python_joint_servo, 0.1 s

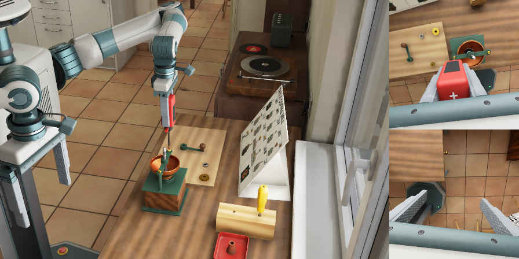R joints -16 129 34 116 -51 85 -139, 448 -358 461, 0 0 -100, 0 -100 0, 128. L joints 109 56 -95 131 -76 91 84, 447 260 309, 2 1 -100, 16 -99 0, 42. Torso joints 712. Base. Camera 987 -892 1080, -30 79 -54, 93 36 1
right.servo_j([-0.287, 2.249, 0.601, 2.022, -0.893, 1.478, -2.418])
right.gripper.move(0.128)
left.servo_j([1.910, 0.975, -1.661, 2.293, -1.325, 1.590, 1.467])
left.gripper.move(0.042)
torso.move(0.712)
base.move(0.000, 0.000, 0.000)

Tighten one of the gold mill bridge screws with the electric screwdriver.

right.servo_j([-0.289, 2.251, 0.602, 2.019, -0.891, 1.478, -2.419])
left.servo_j([1.899, 0.979, -1.666, 2.296, -1.337, 1.579, 1.465])
left.gripper.move(0.028)
